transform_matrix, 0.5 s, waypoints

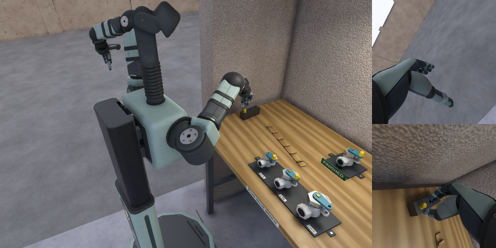R 622 118 90, 1 -2 -100, 91 42 0, 23, tips 13 22 105, 20 57 105, 5 57 105, -8 34 56. L 74 631 318, 0 2 -100, -31 -95 -2, 81, tips 13 10 103, 18 -89 104, 3 -89 105, -11 -90 102. Base. Camera -239 -703 810, 41 70 -58, 84 -54 -7
right matrix: -0.422 0.907 0.013 0.622 0.907 0.422 -0.016 0.118 -0.020 0.004 -1.000 0.090; gripper: 0.023; thumb: 0.013 0.022 0.105; index: 0.020 0.057 0.105; middle: 0.005 0.057 0.105; ring: -0.008 0.034 0.056
left matrix: 0.950 -0.311 0.001 0.074 -0.311 -0.950 0.025 0.631 -0.007 -0.024 -1.000 0.318; gripper: 0.081; thumb: 0.013 0.010 0.103; index: 0.018 -0.089 0.104; middle: 0.003 -0.089 0.105; ring: -0.011 -0.090 0.102
base: 0.000 0.000 0.000

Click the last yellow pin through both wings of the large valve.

right matrix: -0.422 0.907 0.013 0.627 0.907 0.422 -0.016 0.119 -0.020 0.005 -1.000 0.073; gripper: 0.022; thumb: 0.012 0.021 0.105; middle: 0.005 0.058 0.105
left matrix: 0.950 -0.311 0.001 0.075 -0.311 -0.950 0.026 0.631 -0.007 -0.025 -1.000 0.318
